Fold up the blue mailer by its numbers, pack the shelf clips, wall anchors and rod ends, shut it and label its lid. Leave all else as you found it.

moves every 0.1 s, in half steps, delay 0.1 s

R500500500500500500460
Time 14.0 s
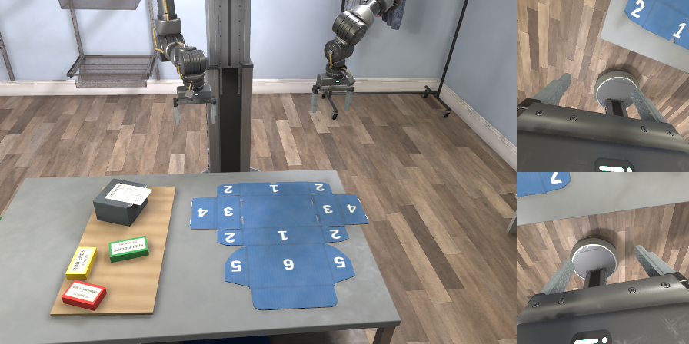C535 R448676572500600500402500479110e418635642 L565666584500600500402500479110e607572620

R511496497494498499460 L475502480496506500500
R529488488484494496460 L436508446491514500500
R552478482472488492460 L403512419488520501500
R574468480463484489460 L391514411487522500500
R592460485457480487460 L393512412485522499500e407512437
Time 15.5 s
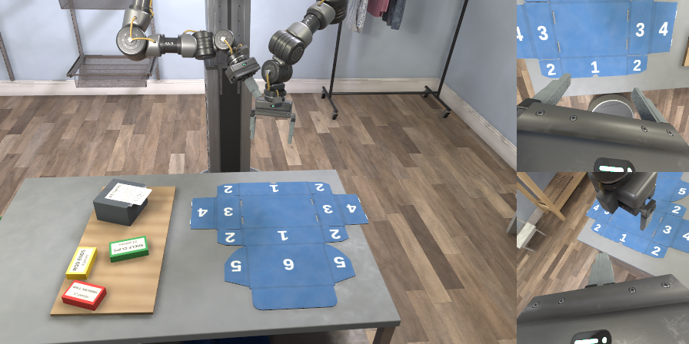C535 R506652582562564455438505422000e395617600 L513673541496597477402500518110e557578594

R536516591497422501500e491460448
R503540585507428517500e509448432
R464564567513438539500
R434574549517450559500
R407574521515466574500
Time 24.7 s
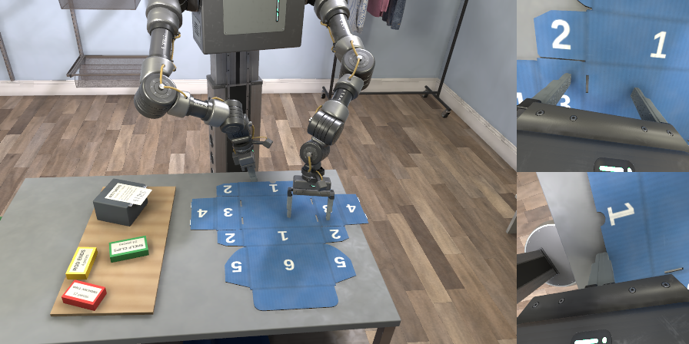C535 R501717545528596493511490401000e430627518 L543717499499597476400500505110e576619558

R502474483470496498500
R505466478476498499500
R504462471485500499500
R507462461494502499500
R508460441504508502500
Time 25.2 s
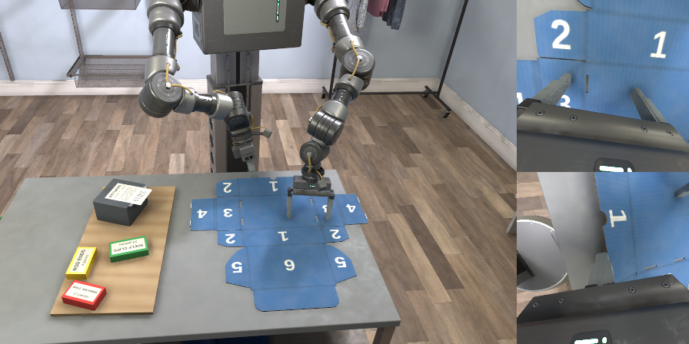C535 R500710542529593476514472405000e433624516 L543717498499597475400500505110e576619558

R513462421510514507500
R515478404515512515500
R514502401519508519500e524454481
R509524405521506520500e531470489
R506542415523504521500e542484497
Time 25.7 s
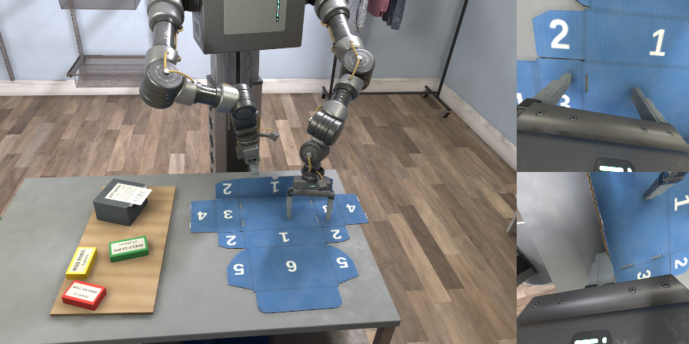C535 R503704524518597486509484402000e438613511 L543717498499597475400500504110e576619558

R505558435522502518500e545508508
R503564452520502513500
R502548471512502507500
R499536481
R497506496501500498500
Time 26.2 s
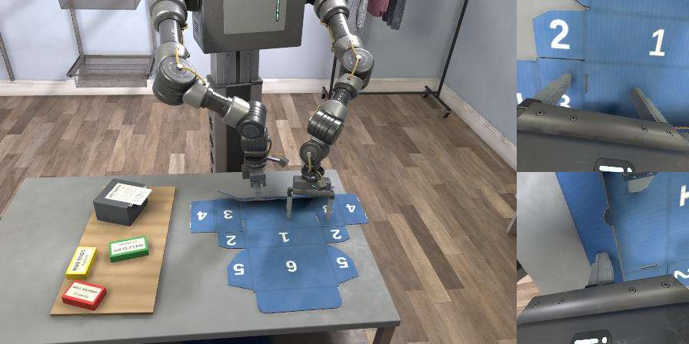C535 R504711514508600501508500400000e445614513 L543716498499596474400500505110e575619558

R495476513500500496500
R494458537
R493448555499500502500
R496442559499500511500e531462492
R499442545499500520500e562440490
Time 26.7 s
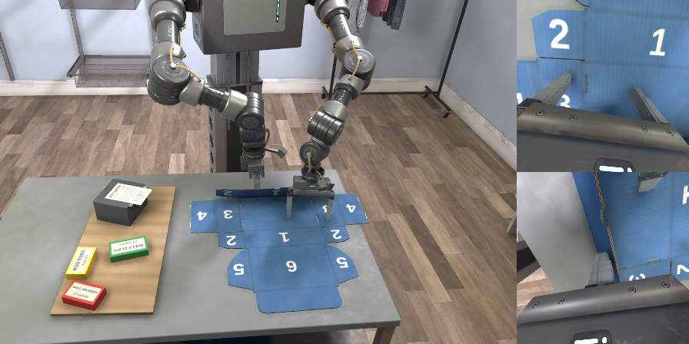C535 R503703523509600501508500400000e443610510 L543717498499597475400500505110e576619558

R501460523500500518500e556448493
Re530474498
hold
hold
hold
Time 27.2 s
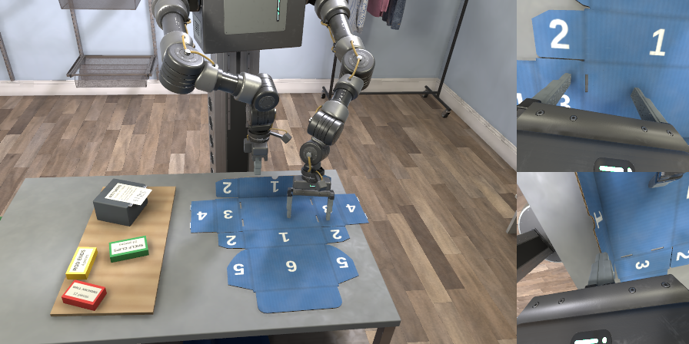C535 R502696527500600500508500400000e450603510 L543717498499597475400500505110e576619558

hold
hold
R508504502483498498540e526488502
R517506507466496496540e554482508
R523508512457494495540e571498519
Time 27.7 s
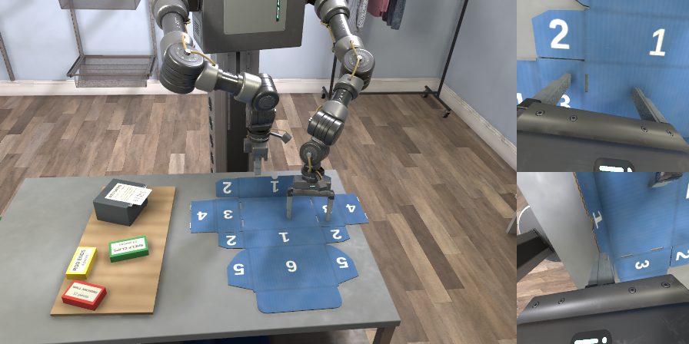C535 R503696528501600493509493401000e455601510 L543717498499597475400500505110e576619558

R522506509461494497538e565520527
R513504505474496498500
R507508499
R501532489
R501558480
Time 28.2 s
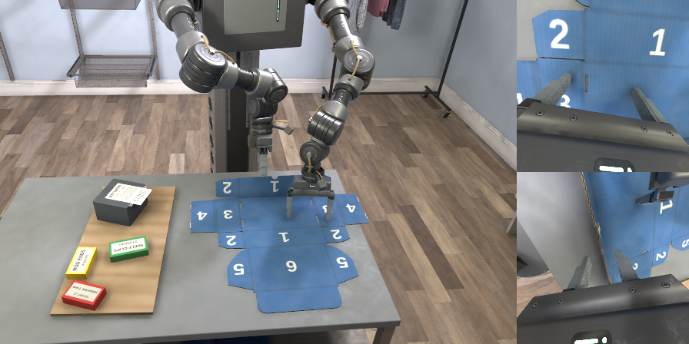C535 R507698530504596471512471405044e463606514 L543717498499597475400500505110e576619558

R502574474
R502574474500500500500
R502548483
R502522492
R502504496
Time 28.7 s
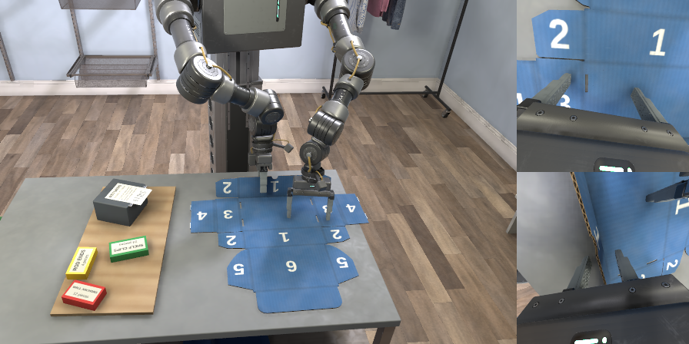C535 R507712525503596471512470405044e461614517 L543717498499597475400500505110e576619558

hold
hold
R501502498500500500460 L514484503502502501460
R501502498500500500460 L529448502500502500460
R501500498500500500460 L548422512489496499460e600456517
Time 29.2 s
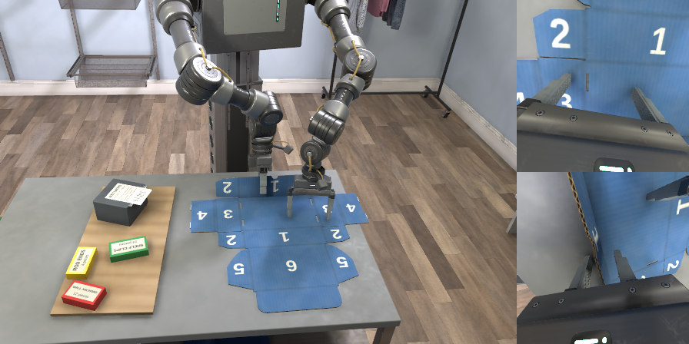C535 R507712525504596471512471405026e461614517 L545713498499597475400500505097e580617559

L560420541478492499460e627462538
L569436570467488498460e645480568
L576446583460484499460e643494589
L582454589455482499460e635504608
L583458578454484501460e624504620
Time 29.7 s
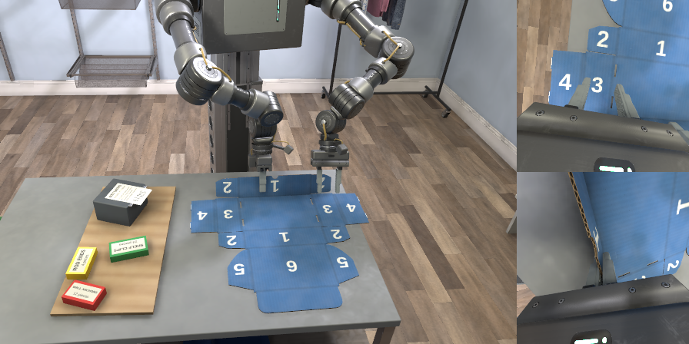C535 R507712525504596471512470405003e461614517 L562697513504587450400501494030e613612575

L574474548461504505470e605506626
L566492517470528505500e587504618
L560500489472544506500
L563506470469556506500
R498498504500498500500 L565512458467564507500
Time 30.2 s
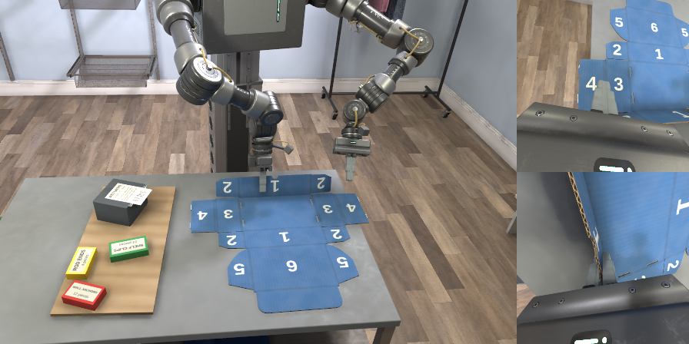C535 R507712525504596471512470405003e461614517 L578694517486570430401497516000e632612600

R493486521498488495500e490490493 L560518455464568508500
R489474537498478490500e478484486 L547522459466564509500
R488466539498478487500e473482483 L530530457469552511500
R491464534499484488500e478484486 L515540454475540514500
R493460530501490489500e484482487 L507546452479530514500
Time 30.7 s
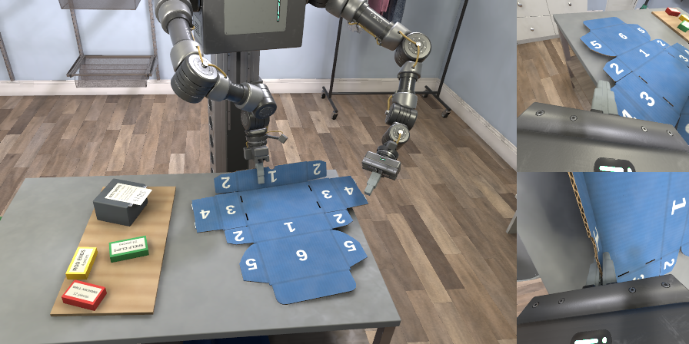C535 R505706532514594470522468408003e457611514 L588701506447548430420499560000e627620598

R497446535502492488500e491472486 L505532469486518509500
R498428542503494486500 L504514488
R502416548504494484500
R501412550506494485500e528428490 L501500503500500500500
R505412550506490485500e539416491
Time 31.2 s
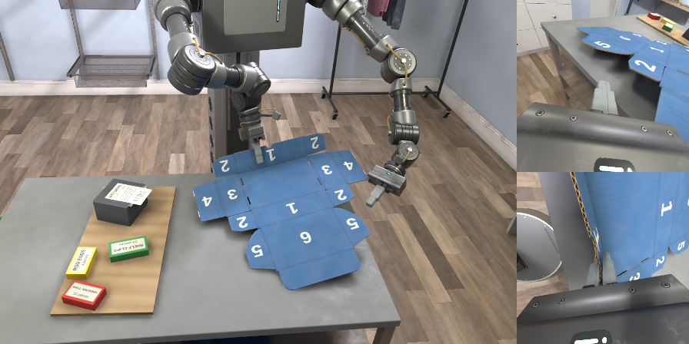C535 R505689542526593473521468408003e459600511 L589705503439542433426500567000e619628594

R504416548504490484500e545412497
R498444530503496490500e532442499
R499474515e520470501
Re505494498
hold
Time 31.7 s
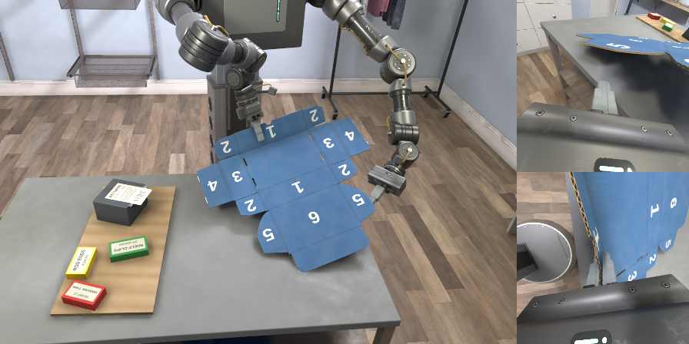C535 R505677549533591477523468408003e465588511 L589705502439542433426500567000e619628594

hold
R500500500501500498500 L472502476
L444502452
L424502435
R498506499500500500500 L424504435
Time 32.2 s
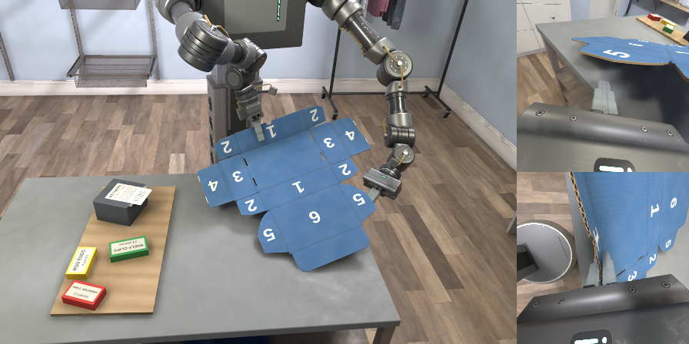C535 R505677549534591477523469408003e464588511 L580706495439542433426500567000e612630588

R503540499498500508500 L425504436
R507578499496500516500 L431504443
R507600499494500520500 L457502461
R510602498493500517500e527576530 L479502484
R511596497494500515500e524568531 L492502498
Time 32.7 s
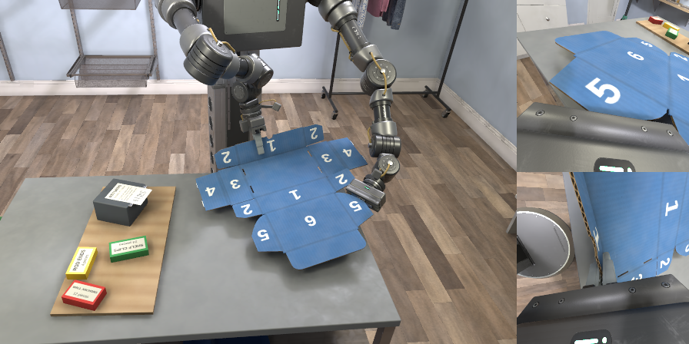C535 R506695548522594475527469409003e469601515 L568706483438542433427499568000e599633579

R509588500496500516500e524558531
R505572498497500514500
R503558499499498511500
R500534500501498507500
hold
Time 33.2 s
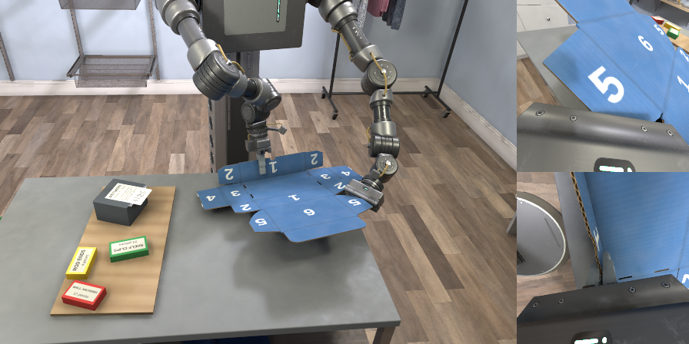C535 R507712548513595473529470409003e472613521 L567706484439542433426500567000e600633580

hold
hold
R499500502502498501540
R499500502500498500540
R499500502499498502540
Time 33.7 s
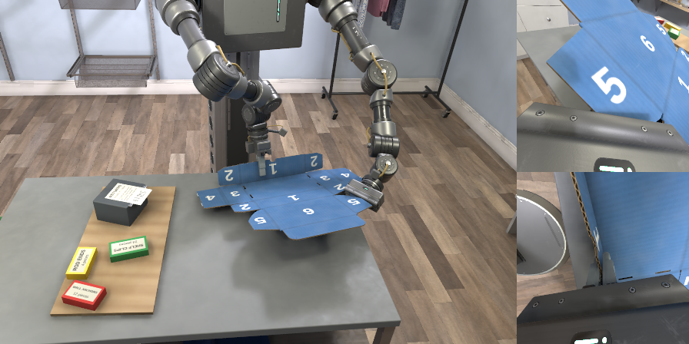C535 R507712548512596473529471409008e472613521 L567706483439542433426500567000e600633580

R500500500499498502540
R500500500500498500540
R500500500500498500540
R500500500500500500540
R500500500500500500540
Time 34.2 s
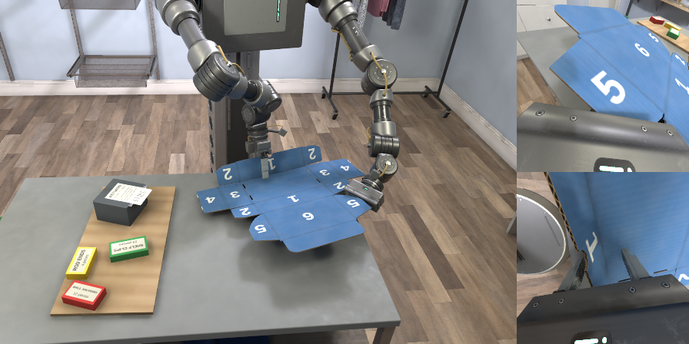C535 R507712548512595473530470409080e472613521 L567706483439542433426500567000e600633580

R500500500500500500530
hold
hold
hold
R500496504502498496500
R500492509505496491500
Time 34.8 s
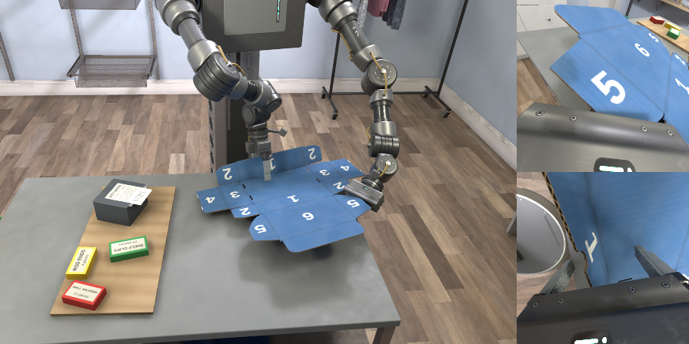C535 R507712548513596473530471409110e472613521 L567706483439542433426500567000e600633580

R500488504514496494500
R502484496528498503500
R506484485537500511500
R509490478541500513500
R508500477535500512500e475478482
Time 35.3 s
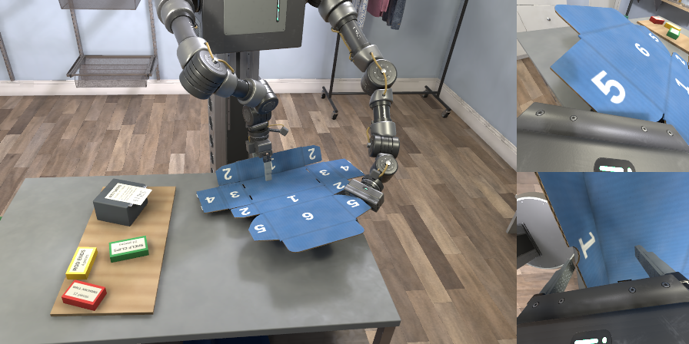C535 R508709547510599495532492406110e462608514 L567706483439542433426500567000e600633580

R507510479525500509500
R505522487514500503500
R504532493506500501500
R501540498
R499546502
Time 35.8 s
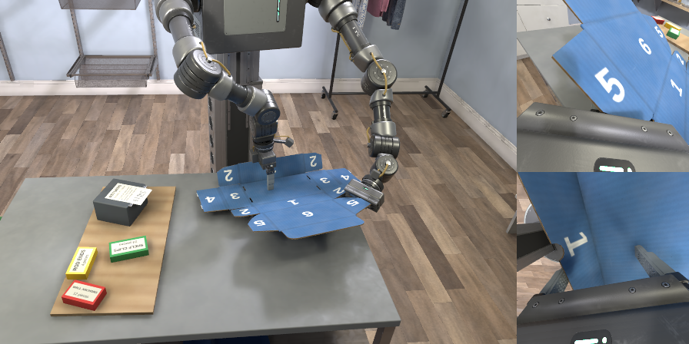C535 R509714543507600507532504405110e460609514 L567706484439542433426500567000e600633580

R498540504
R498528504
R497520505
hold
hold
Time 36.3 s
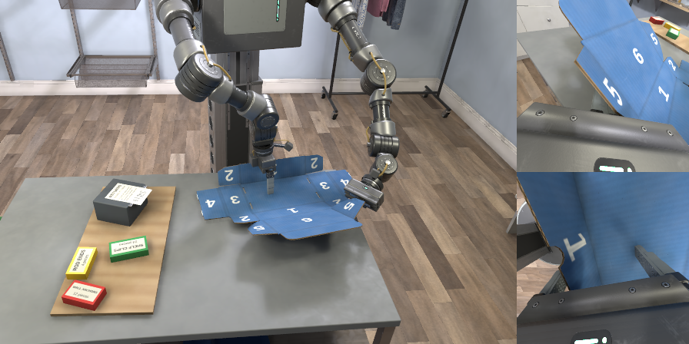C535 R509717543508600504532501405110e461611516 L567706484439542433426500567000e600633580

L491494491500506500540
L483484489500512500540
L480478499500514500540
L486480513502512501540
L489486526502512501540
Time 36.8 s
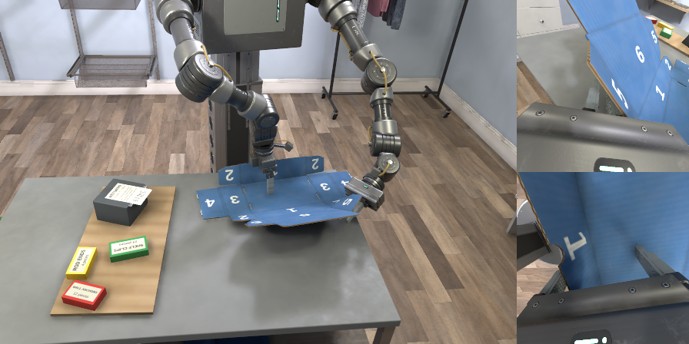C535 R509717543508600503532501405110e461611516 L565703484434542437431500572027e601630578

L495486527502512501540
L492486523502512501540
L490484519503514499540
L488478519501520498540
L484476521501528498500
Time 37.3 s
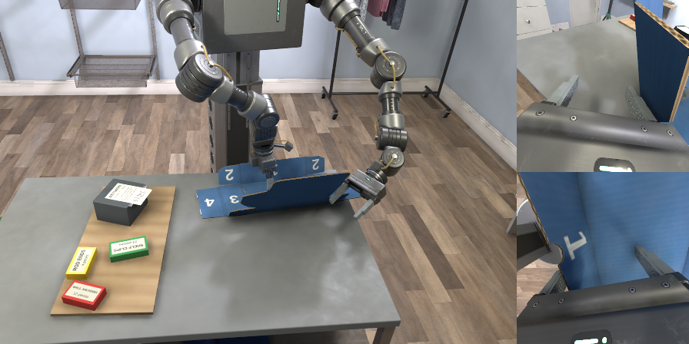C535 R509717542507600503531500405110e461611515 L565698489428542445440501580099e607625579

L471474534504542497500
L460472547505558491500
L452480552509564478500
L452494552512560465500
L458510555513540459500
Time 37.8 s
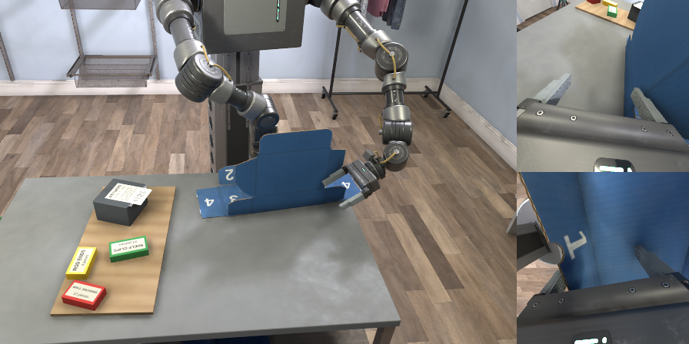C535 R509717542507600503531501405110e461611516 L556693500418554483480501598110e604613568

L465522558510520460500
L475534559507504470500e521458500
L484544555503496481500e525498518
L489556546504492488500e519528524
L493556530502492492500e509536521
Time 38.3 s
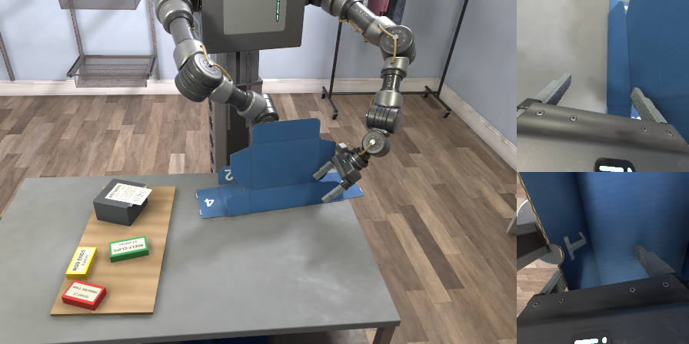C535 R509717543507600503532500405110e461611516 L550699513432572491487500599109e607604567

L496542516501494494500
L501520503
L509498482499494506500
L522482458497488514500
L541480431493476521500
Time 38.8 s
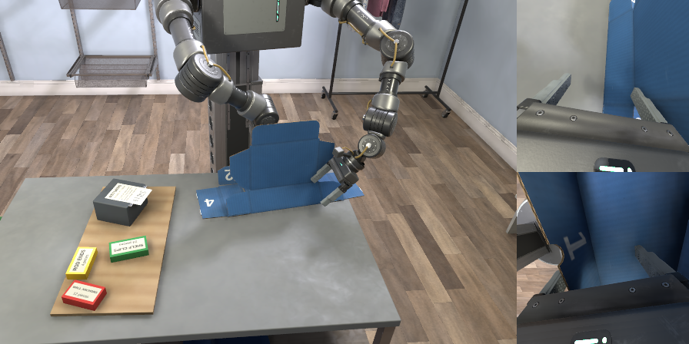C535 R509717543507600503532501405110e461612516 L551701511431571488482499598110e608607568

L558492415491466522500
L571516413491458520500
L575530422492456519500
L583540449493458512500
L595538474496462507500
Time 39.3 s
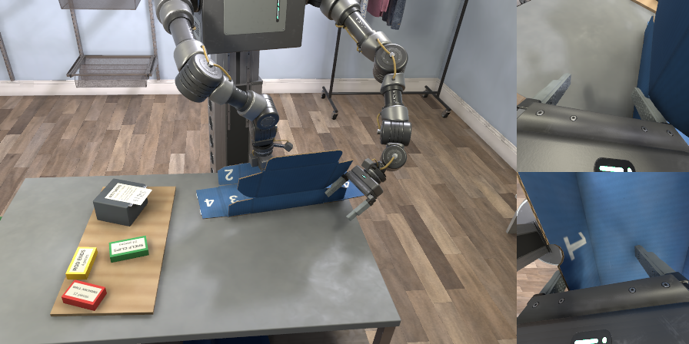C535 R509717543507600503531501405110e461611516 L567704493428559462453500588110e604621573

L604528505499470502500
L607518525502474496500
L607512536504478493500
L596510537506480494500
L564508525
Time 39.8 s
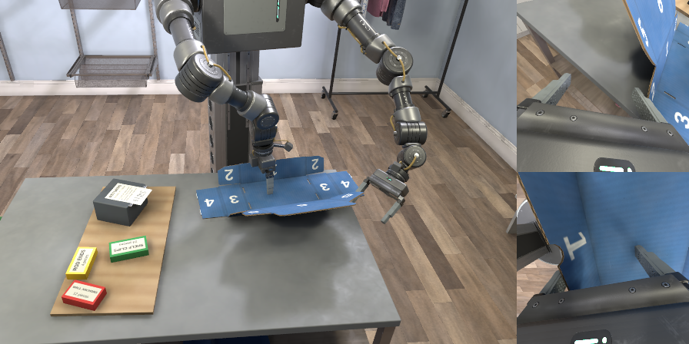C535 R509717543507600503531501405110e461611516 L592708499440561449435500576110e614623584

L525504509501494498500
L504502497
hold
hold
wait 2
L501504494
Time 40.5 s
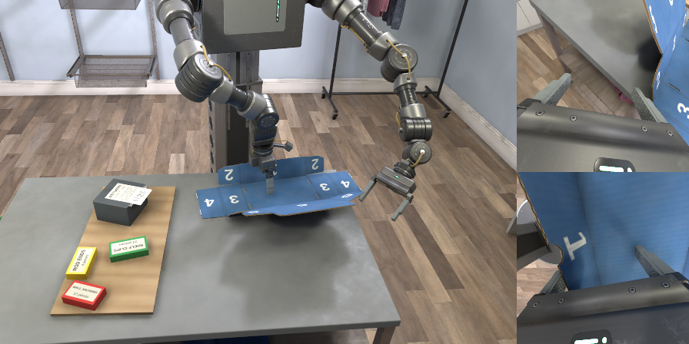C535 R509717543507600503531501405110e461611516 L595708500442562447433501574110e617623586

hold
hold
L503504499
hold
hold
L491506509502502501460
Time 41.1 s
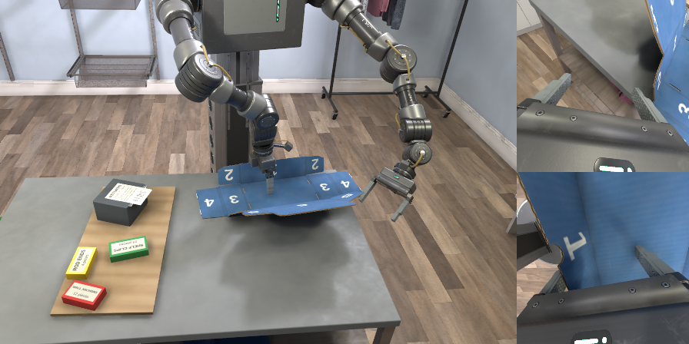C535 R509717543507600503531501405110e461611516 L595708500442562447433500574110e616623585

L480508521503504499460
L473512529504506497460
L473510529502506496460
L473512529502506496460e517488511
L472512528504506497460
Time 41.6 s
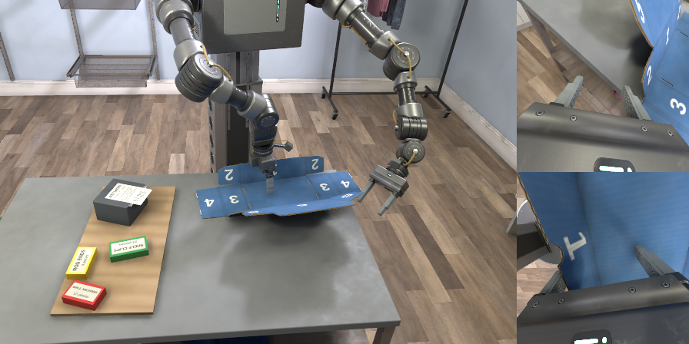C535 R509717543507600503531501405110e461611516 L589710506441564451436501577057e620621589

L472510528504504497460
L472510528504504497460
L469512529504506497471
L461510522504506497500
L448506509
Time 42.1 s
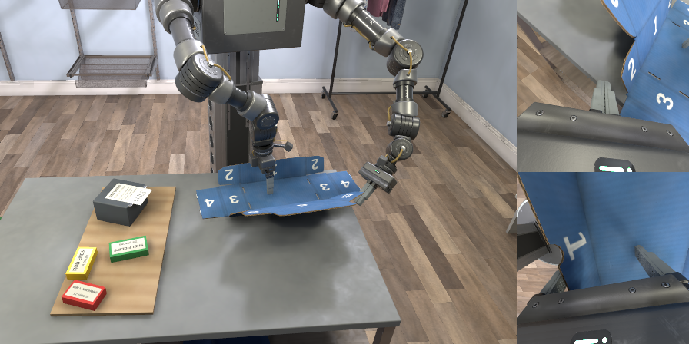C535 R509717543507600503531501405110e461611516 L581713514440567455440500580000e622620591

L437500499
L440488516
L449476541
L441472552e529480527
R501518507 L433476546e518486517
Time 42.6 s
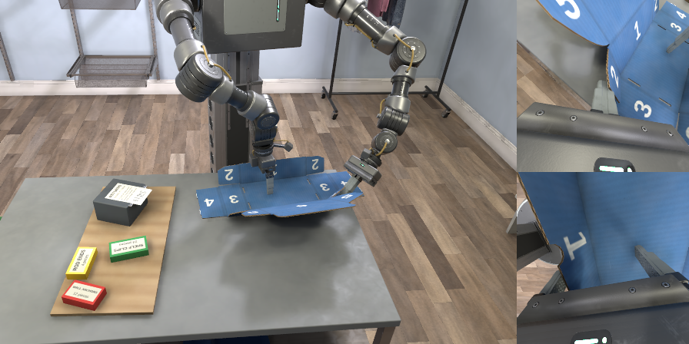C535 R509717543507600503531501405110e461612516 L568708520441567455440500580000e626618594

L425482526501498498500e504496502
L423494509501496498500e488510489
L422508488504492497500
L431520473505490496500
L446528460506488494500
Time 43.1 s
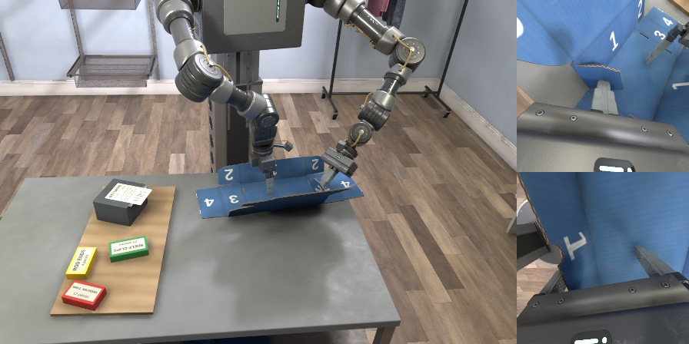C535 R509717543507600503531501405110e461612516 L550707521444569453436500577000e622620590

L463530458506488494500
L482522470505492496500
L498508490
L525486522499508502500
L550470547495516504500e555466538
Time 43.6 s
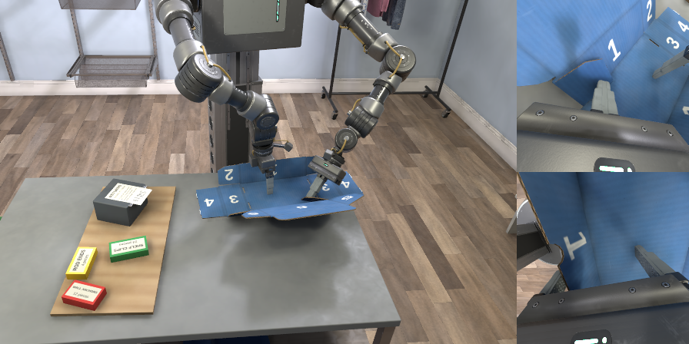C535 R509717543508600503531501405110e461612516 L546710518448571453433500574000e617623587

L576468549495524504500e562452542
L589480542498528504500
L583494553502528501500
L567508578504522497500
L549514600505516496500
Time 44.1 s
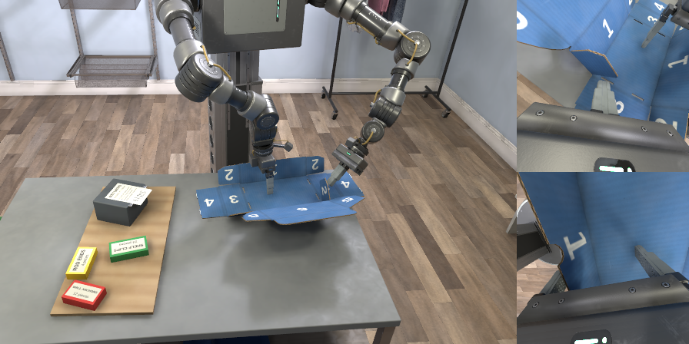C535 R509717543507600503531501405110e461611516 L564706532439570464450500586000e630613597

L540518616504514493500e540482562
L531522621504512493500e535484562
L522522620505508491500e532488564
L501526618506500492500e523500564
L475526611506494492500e513512557
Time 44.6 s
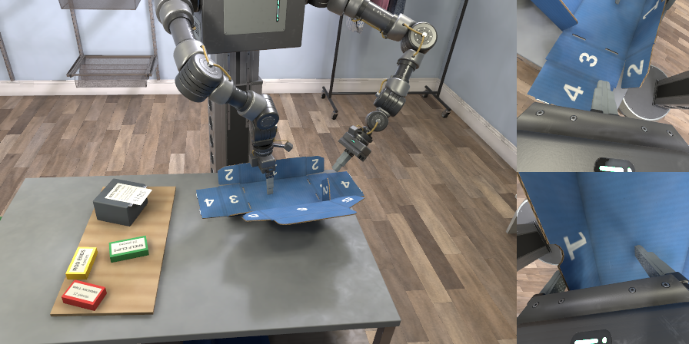C535 R509717543507600503531501405110e461611516 L570710561441575471456501590000e638610613

L450522578506492492500
L437514537504494493500
L441502487502502496500
L459490449501510498500
L484482424500520500500
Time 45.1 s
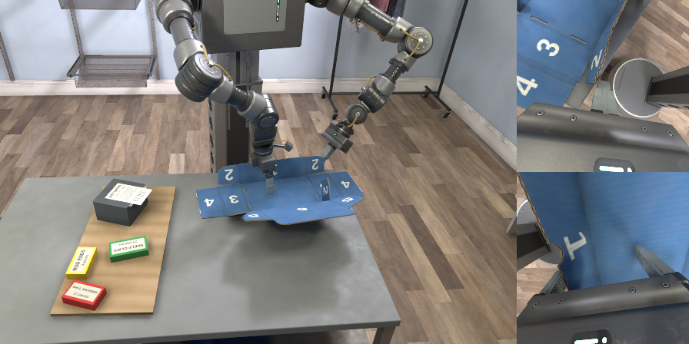C535 R509717543507600503531500405110e461611516 L559713569446579472455500589000e636614612

L494480418502524501500
L486486416503522499500e471480414
L468492420504518497500
L450498433502514496500
L442500447503512495500
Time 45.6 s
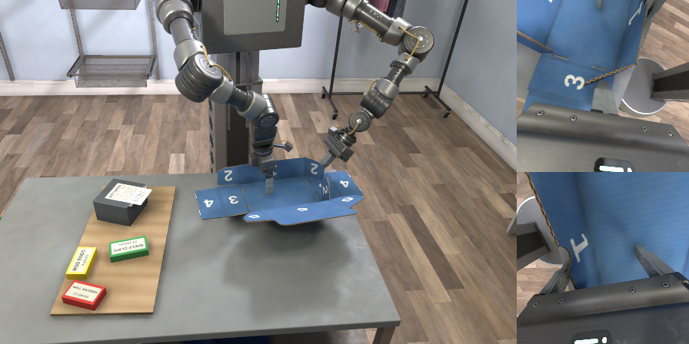C535 R509717542507600503531501405110e461612516 L554709550443580482470500595000e629611593

L432508471500512496500
L426514490502514496500
L430518513501514498500e457520461
L443516522501512498500e468516474
L469512520e483510489
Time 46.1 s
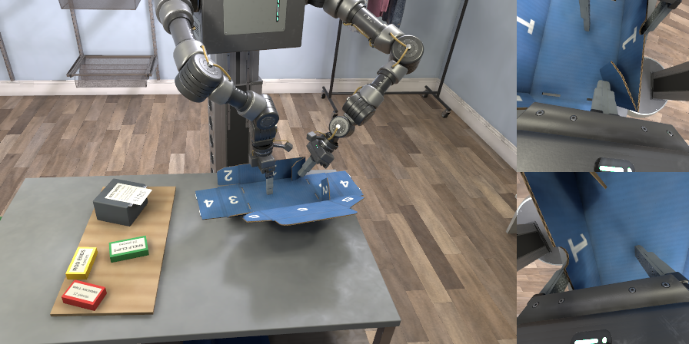C535 R509717542507600503531501405110e461611516 L537711549444582489480500598000e618615582

L492504507
L526494484500496500500
L552488471500490500500
L570486474501484498500
L574488492502480496500
